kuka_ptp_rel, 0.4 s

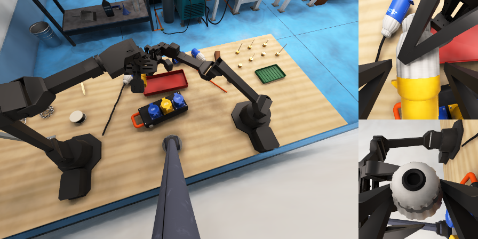R joints 44 69 22 93 93 173, 348 84 188, -73 69 6, 3 11 -99, 49. L joints 66 19 73 -25 85 -121, 329 79 196, 40 12 -91, -10 -98 -18, 64. Camera -105 -12 642, 35 -8 -93, -22 -98 0

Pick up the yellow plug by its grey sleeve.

R: PTP_REL {A1 -0.32, A2 -1.12, A3 2.70, A4 -3.52, A5 2.87, A6 -6.81}
R: GRIP(38.7)
L: PTP_REL {A1 0.70, A2 -3.73, A3 0.37, A4 5.89, A5 3.68, A6 0.51}
L: GRIP(49.0)
